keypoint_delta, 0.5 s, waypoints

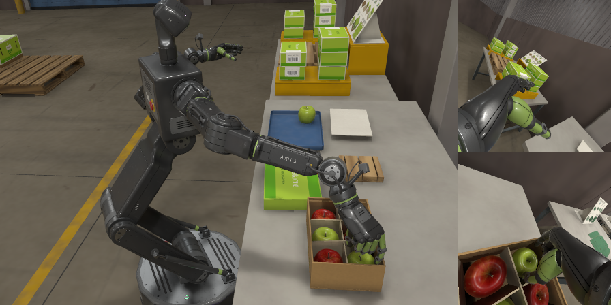R 296 754 784, 0 100 1, 62 1 -79, 44, tips 15 6 125, 14 85 125, 6 45 63, -10 43 56, -22 42 51. L 7 602 2003, 95 22 -24, -28 18 -94, 96, tips 15 12 123, 21 -106 124, 4 -106 125, -13 -107 122, -28 -104 102. Base. Camera 1693, -3 50 87, 100 5 0

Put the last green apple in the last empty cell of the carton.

R499426560517505473519491488t500501500i501501500m500499510r500496507l500498506 L500500500m500500500r500500500 B500500500
